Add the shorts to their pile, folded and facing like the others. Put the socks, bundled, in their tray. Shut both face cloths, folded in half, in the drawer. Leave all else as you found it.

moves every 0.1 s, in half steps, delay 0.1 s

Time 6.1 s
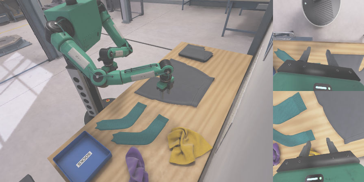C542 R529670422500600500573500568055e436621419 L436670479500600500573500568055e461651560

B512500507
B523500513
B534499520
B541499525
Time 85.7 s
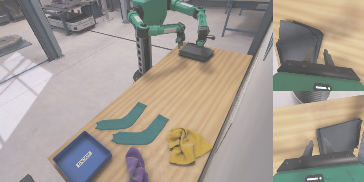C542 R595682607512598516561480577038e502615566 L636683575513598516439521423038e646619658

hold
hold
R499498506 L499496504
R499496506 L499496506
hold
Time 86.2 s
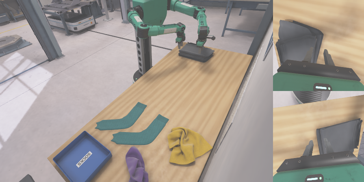C542 R595682607512598516561480577038e502615566 L636683575513598516440521423038e647619658

hold
hold
R521502532496500501494 L510502540497500503494
R542506560491500502488e575496521 L521504578494500507488e572506572
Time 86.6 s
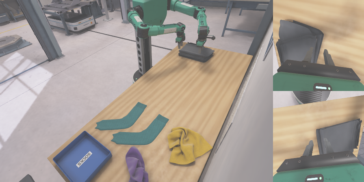C542 R597682609512598515561480577032e505615567 L636683578512598516439520423032e650619661

R553506576489500503500e590492529 L531506595493500511500e577508586
R553504574488500505494 L530504592493500511494e568508588
R549504568489502503500 L525504589493498511500
R545506567489502503494 L523504588493498511494
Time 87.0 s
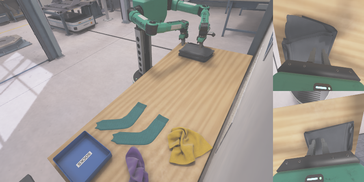C542 R609684625509599506561489578020e525613574 L643685598505599510439511422020e667621682

R545506567489500503500 L524506591496500509500
R547506568489500503495 L524506591496500509495
R543506565491500504500 L522508582495500511500
R539510557491500502500e565500554 L521510571496500509500
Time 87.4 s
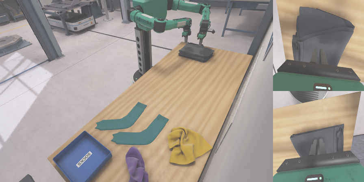C542 R619686640506600498562498579008e542614586 L648686617497600505438502421008e676623703

R530516545494500500500e547504543 L519516556497500505500
R523522533e533514533 L517522539
R515528522 L512528526
R513530516 L510530517
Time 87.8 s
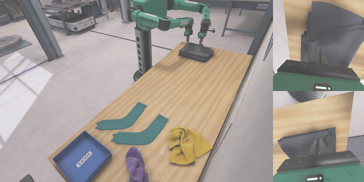C542 R625691647505600495562501579008e551616594 L652692627494600504438499421008e679625714

R507530512 L508530510e499508504
R502532509 L504534507e498508500
R501534504 L500534506
R500532502 L499532504
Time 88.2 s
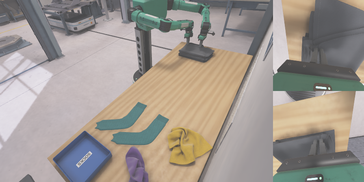C542 R627699649505600495562500579008e553620597 L654700629494600504438500421008e679627716

R498520501 L498520501
L498510501
hold
hold
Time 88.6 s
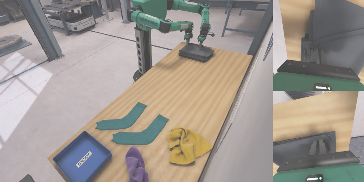C542 R627700649506600495562500579008e553622597 L654700629495600504438500421008e678628715

R501508504500500500509 L501510504502500500509
R504508507500500500518 L504510509500500500519
R506508510 L507512512
R507508512500500500512 L509512515502498500511
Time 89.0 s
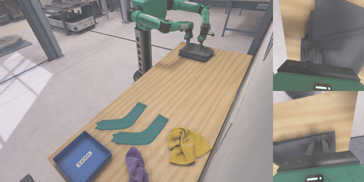C542 R627700650506600495562500579024e553622598 L654700629495600503438499422025e679628716

R507508512 L510512517
R507508512500500500511 L510512517502500500512
R507508512 L509512515
R506506510502500500510 L507512514502500500511
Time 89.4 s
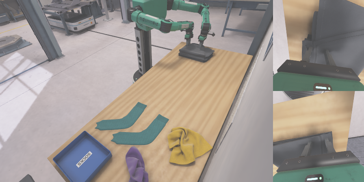C542 R629700652506600495562501579045e555622600 L656701631494600504438499421044e679627718

R508506510502500500500 L509512515
R506506508500500500509 L507510512500500500509
R506506510 L507510514
R504506507 L505510512
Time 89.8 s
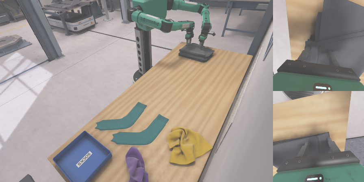C542 R631700654505600494562502579065e557623602 L658701633494600503438498422064e679627721

R502506507 L506510510
hold
hold
hold
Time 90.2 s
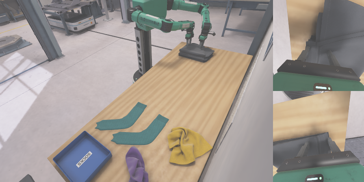C542 R631700654505600494562502579065e557623603 L658701634494600502438498422064e679627722

hold
R501486502 L500490506
R500466502e496482491 L500470506
R493456494e492472483 L500456502
R482452483 L495450497502498499500
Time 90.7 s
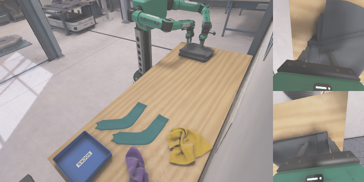C542 R632696655505600495562501579064e557619601 L659697634494600503438499421064e680625722

R468456465502502500500 L490454491500488498500
R458462448 L489462485500476498500
R450468438503502503500 L490466481499472498500
R446470430e439480441 L490468481499472496500
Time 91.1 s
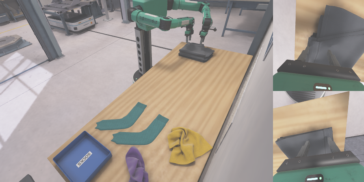C542 R623687644504600496563500578064e548614590 L657687631495600503450500413064e680622720

R442470427501502502500e434474442 L490468481499472496500
R440470427501502502500e433478448 L488468481499472498500e499486479
R442470427501502502500e432482452 L488468481499472498500
R442470427501502502500e429482455 L490468481499472498500
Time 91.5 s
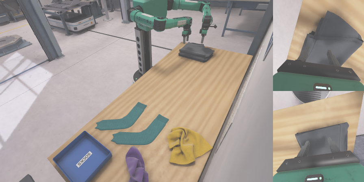C542 R612681629503600498564500577064e532609578 L656681627497600501468500405064e680620716

R441470425501502504500e428484459 L490470481499472498500
R441470425501502504500e427484463 L488468481499472498500
R442472427501502502500e426484467 L488468481500472498500e498494483
R445472432501502502500 L490470481499474498500e496494476
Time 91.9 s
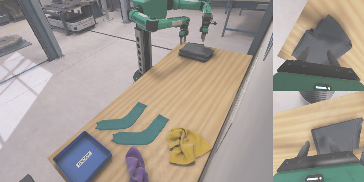C542 R598674611501600499565500576064e515605570 L654674622499600500492500400064e679617712

R465482458 L492482490499484498500
R488492489 L497492497
hold
hold
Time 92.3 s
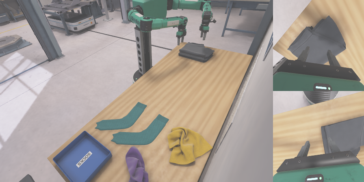C542 R594671606500600500565500576064e510603568 L653672621500600499499499400064e679617710

hold
L496498501
R496500499 L494498500
R495500497 L494498499
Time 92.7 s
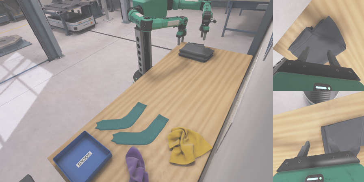C542 R594672605500600499565501576064e510603568 L653672620500600499499499400064e679617710

hold
hold
R498498501
hold
R494498499500502500500 L497498497500494500500
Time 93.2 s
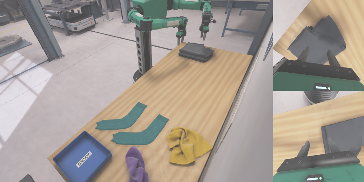C542 R594672605500600499565501576064e509603568 L653672620500600499499499400064e679617710

R484498492500510500500 L494498490500480500500
R475498483500518500497 L489498485500470500497
R472500480500520498500 L488498481500466500500
R471500482500520500500 L490498481500464500500
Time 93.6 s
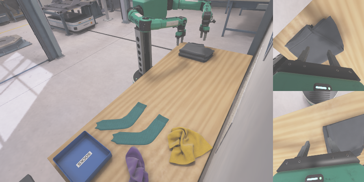C542 R590672602500600499572500569061e504603566 L652672618500600500515500401061e678617706

R473500485500520500500 L490498483500464500500
R475498483500520500500 L492500483500464500500
R475498483500520500500 L490500481500466500500
R473500483500520500497 L490498481500466500497
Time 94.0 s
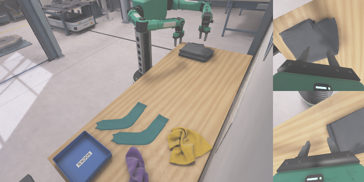C542 R585672598500600500582500557061e498604565 L650672613500600500542500409061e676619702

R473500483500518500500 L490496481500464500500e493500480
R473500483500518500500 L490498483498464500500e493498480
R473498485500520500500 L492498483498466500500
R473498485500520500497 L492500482500466502500
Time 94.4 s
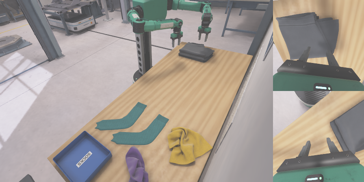C542 R579672594500600500590500544058e492604564 L648672609500600500565500424058e675618698

R473500483500520500500 L490500481500466502500
R475500483500520500500e476494498 L490498483500466500496
R475498483500520500500 L492498483500464500500
R475498485500520500500 L492498483500464500496
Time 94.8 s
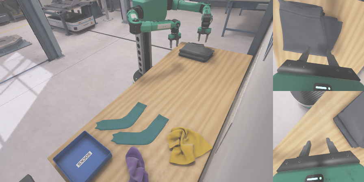C542 R574672591500600500595500530055e485603563 L647672605500600500583500444054e673619694

R473500485500520500500 L492498483500466500500
R473500483500518500496 L490498481500466500500
R473498483500518500500 L490500483500466500500
R475498483500520500500 L492500483498466500500
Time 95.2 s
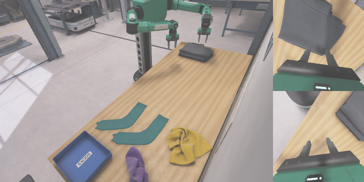C542 R568672587500600500599500516051e478603563 L645672600500600500595500468053e671620689

R475500483500520500500 L492498483498464500500e490500481
R475500485500520500500 L492498483500464500496e489498479
R475498485500520500500 L492498482500466500500e488498476
R475498483500520500497 L492498482500466500496
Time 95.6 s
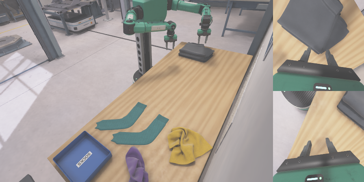C542 R563672583500600500600500500051e472604563 L644673596500600500600500495049e669620685

R473500483500520500500 L492498483500466500500
R475500485500520500496 L489498485500466502500
R475498485500520500500 L492500483498464501500
R475498485500518500500 L492500483498464500500
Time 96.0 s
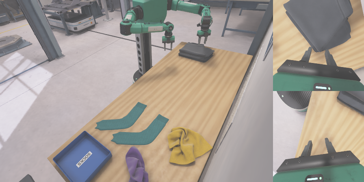C542 R557673579500600500599500484046e466604564 L642673592500600500598500522048e667621681

R475500485500518500500 L492498483500466500500
R475500483500520500500e481498503 L494498484500466500496
R475498483500520500500e480494505 L492498483500466500500
R478498488500516500497 L493500486500470500500
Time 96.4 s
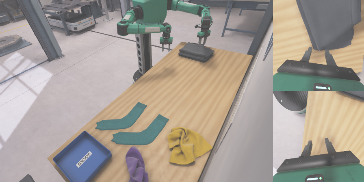C542 R552673575500600500595500470046e460603565 L640672588500600500588500547044e664621677

R489498495500508500497 L495500495500484500500
L500494500
hold
hold
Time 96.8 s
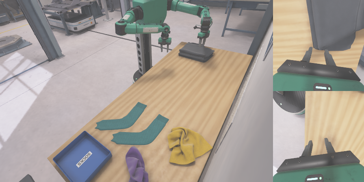C542 R550673573500600500594500465043e458604565 L640673586500600500582500557044e663622676

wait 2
L500498502
hold
R501498504 L501498502
R503498505 L503498505
hold
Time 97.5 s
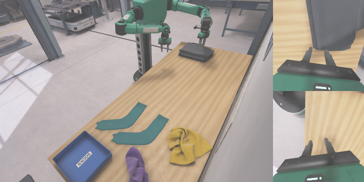C542 R550673574500600500594500465043e458604565 L640673586500600500583500556044e663622676

hold
L500498502
hold
B500499500
B501496501
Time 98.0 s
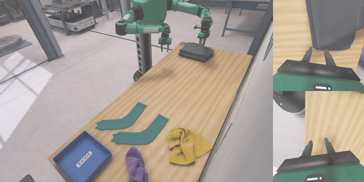C542 R550673574500600500594500465043e458604565 L640673586500600500583500556044e663622676

B502491501
B503486502
B504481503
B504477504
